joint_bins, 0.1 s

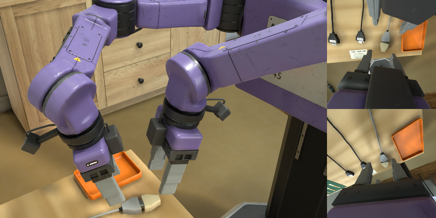R joints 96 25 87 73 69 120 37, 538 -95 85, -25 10 -96, -47 -88 3, 54. L joints 134 3 55 102 -45 -58 73, 457 -57 82, 24 -10 -97, -38 -93 0, 54. Torso joints 614. Camera 777 311 569, -54 -62 -57, -75 66 0

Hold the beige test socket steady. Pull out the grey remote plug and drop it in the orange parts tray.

128 128 128 128 128 128 128 147 127 129 129 128 127 127 129 146 128
